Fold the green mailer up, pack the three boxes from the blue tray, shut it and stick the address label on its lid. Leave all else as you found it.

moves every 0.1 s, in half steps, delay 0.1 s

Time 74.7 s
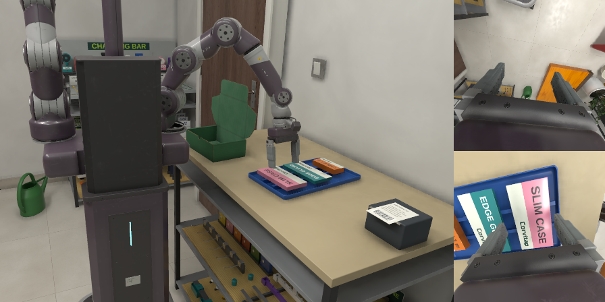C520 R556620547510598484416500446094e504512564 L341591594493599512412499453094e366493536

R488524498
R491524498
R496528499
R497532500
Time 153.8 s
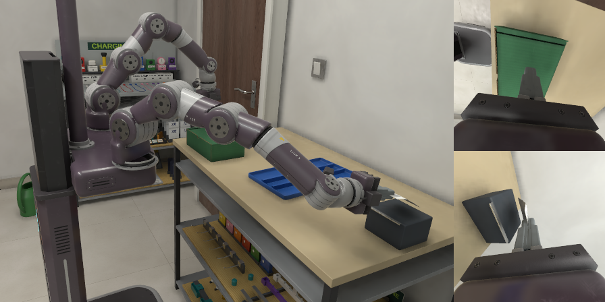C520 R611602465586520546518402509000e505560466 L487606638506600504586493551000e434511606

hold
hold
R472480526498492499500
R449466554498482499500
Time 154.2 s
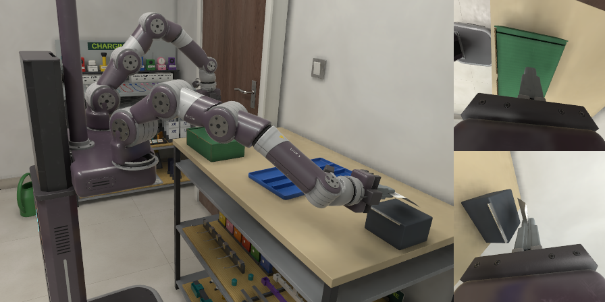C520 R610601467585521548518402510000e504557467 L488606638506600504586493551000e434511606

R433470579498474499500
R427484595500470500500
R426490602500468500500e477466530 Le503502503
R427494604500468500500e477474533
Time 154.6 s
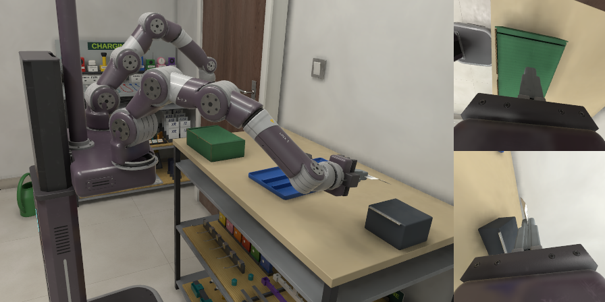C520 R595597486575520563515402514000e499546472 L487606638506600504586493551000e434511606

R426496605500468500500
R423496605500468500500
R425496604500466500500
R426496605502466501500
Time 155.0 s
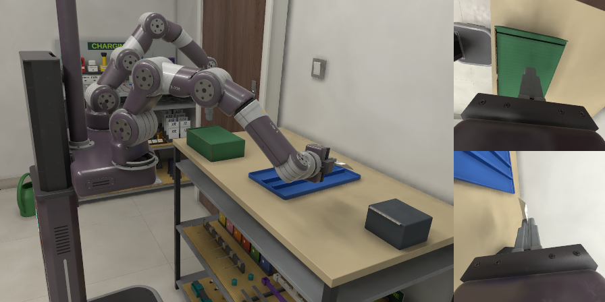C520 R579596507559520578511402517000e494540479 L487606638506600504586493551000e434511606

R425498607502466501500
R426498605500468500500
R425498604500468500500
R425498604500468500500e489490541
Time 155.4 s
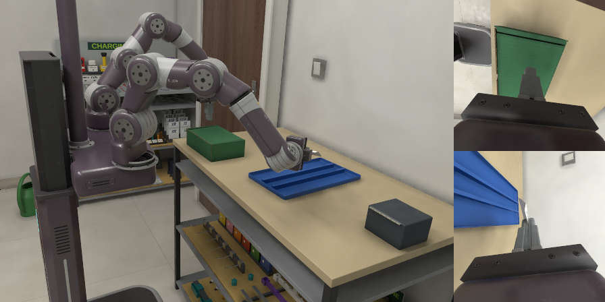C520 R563596529540521589508402519000e492536487 L487606638506600504586493551000e434511606

R426498605500468500500e491492542
R426498605500468500500e492492543
R425498604500468500500e495494546
R425498604500468500500e497496547
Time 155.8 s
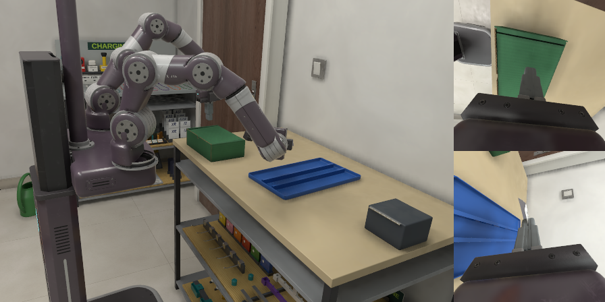C520 R548596551519521596503402521000e489534497 L487606638506600504586493551000e434511606

R425498604500468500500e497498550
R425500604502468501500e498502551
R426500602502468501500e499506554
R429500602500468500500e499506554
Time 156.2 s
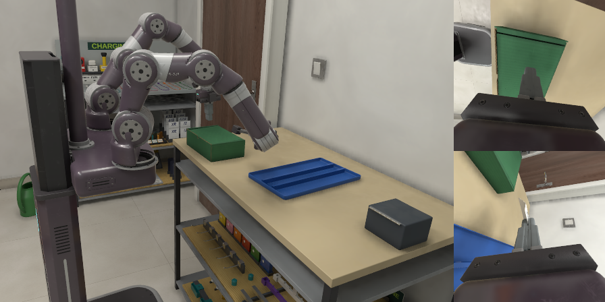C520 R532597573496521598499402521000e488534507 L487606638506600504586493551000e434511606

R427500604500468500500e499508557
R426502602501468498500e498514558 Le502500501
R426502602501470498500e498518561
R426504602502470501500e500520565
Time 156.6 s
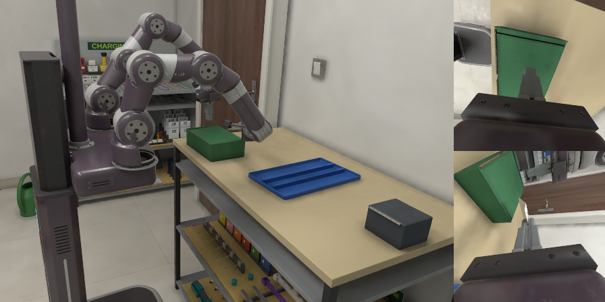C520 R516597595474521594494402520000e487536520 L487606638506600504586493551000e434511606

R427506604502470501500e503526568
R430510601500470500500e500534568 Le502500501
R442518587500474500500
R457526566500480500500
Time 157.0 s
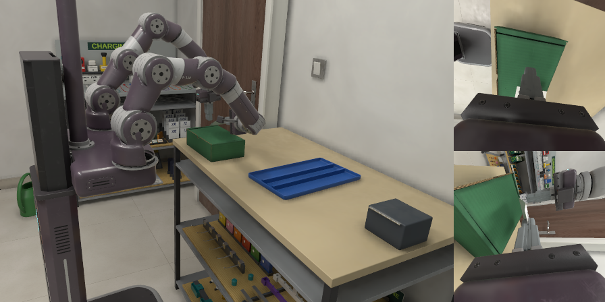C520 R502600616455521587490402519000e487542534 L487606639506600504586493551000e434510606

R476518535
R491504511503496500500
hold
R497498497500500500500
